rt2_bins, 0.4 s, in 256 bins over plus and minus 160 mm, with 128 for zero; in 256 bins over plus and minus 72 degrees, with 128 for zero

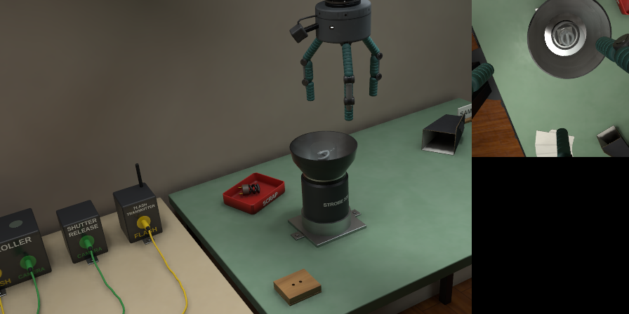R 494 272 1096, 1 0 -100, 85 52 1, 128. Camera -377 886 1538, 82 -35 -45, -44 -89 -10

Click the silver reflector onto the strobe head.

0 111 116 147 129 128 128 0
